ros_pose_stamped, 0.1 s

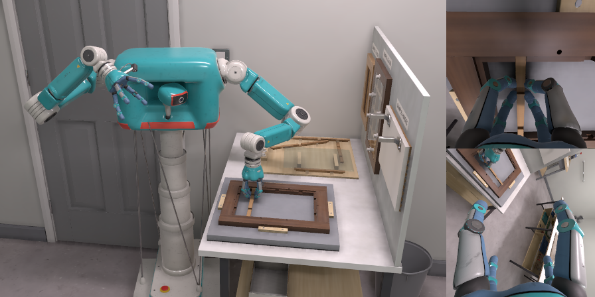R 431 -62 1246, 41 67 -62, 91 -23 34, 126, tips 0 -73 123, 72 0 123, 0 72 123, -72 0 123. L 349 337 841, 2 1 -100, -58 81 0, 17, tips 0 15 122, 15 0 122, 0 -15 122, -15 0 122. Base. Camera 1961 221 1769, -91 0 -41, 1 100 -1
right_pose: {position: {x: 0.4305, y: -0.0625, z: 1.2461}, orientation: {x: -0.664, y: -0.607, z: -0.419, w: 0.124}}
right_gripper: {position: 0.1261}
right_thumb: {thumb_x: 0.0000, thumb_y: -0.0726, thumb_z: 0.1232}
right_index: {index_x: 0.0724, index_y: 0.0000, index_z: 0.1233}
right_middle: {middle_x: 0.0000, middle_y: 0.0724, middle_z: 0.1233}
right_ring: {ring_x: -0.0724, ring_y: 0.0000, ring_z: 0.1233}
left_pose: {position: {x: 0.3486, y: 0.3366, z: 0.8407}, orientation: {x: -0.307, y: 0.952, z: 0.003, w: 0.013}}
left_gripper: {position: 0.0171}
left_thumb: {thumb_x: 0.0000, thumb_y: 0.0152, thumb_z: 0.1221}
left_index: {index_x: 0.0153, index_y: 0.0000, index_z: 0.1223}
left_middle: {middle_x: 0.0000, middle_y: -0.0153, middle_z: 0.1224}
left_ring: {ring_x: -0.0154, ring_y: 0.0000, ring_z: 0.1223}
base: {forward: 0.0000, left: 0.0000, turn_left: 0.000}

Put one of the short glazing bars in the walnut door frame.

right_pose: {position: {x: 0.4309, y: -0.0624, z: 1.2460}, orientation: {x: -0.664, y: -0.607, z: -0.419, w: 0.124}}
right_ring: {ring_x: -0.0723, ring_y: 0.0000, ring_z: 0.1233}
left_pose: {position: {x: 0.3490, y: 0.3365, z: 0.8404}, orientation: {x: -0.307, y: 0.952, z: 0.003, w: 0.014}}
left_gripper: {position: 0.0025}
left_thumb: {thumb_x: 0.0000, thumb_y: 0.0067, thumb_z: 0.1172}
left_index: {index_x: 0.0013, index_y: 0.0000, index_z: 0.1148}
left_middle: {middle_x: -0.0005, middle_y: -0.0018, middle_z: 0.1149}
left_ring: {ring_x: -0.0019, ring_y: 0.0000, ring_z: 0.1152}
base: {forward: 0.0001, left: 0.0000, turn_left: 0.000}
